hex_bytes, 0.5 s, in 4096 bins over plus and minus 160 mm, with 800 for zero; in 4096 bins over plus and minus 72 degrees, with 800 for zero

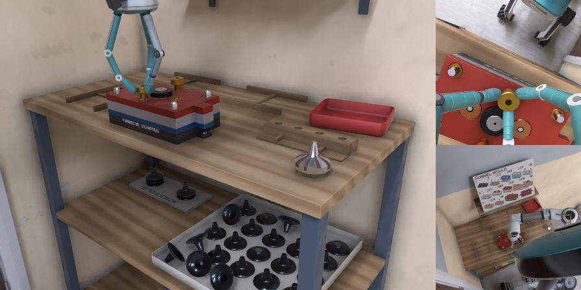R -154 218 809, 0 100 1, -71 -1 71, 22, tips 0 -17 198, 15 9 198, -15 9 199. Base. Camera 311, -1 39 92, 100 2 0

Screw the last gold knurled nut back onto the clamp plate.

8067F77F08078084CDDD780071E83E9528A688B6B78BA88D800800800
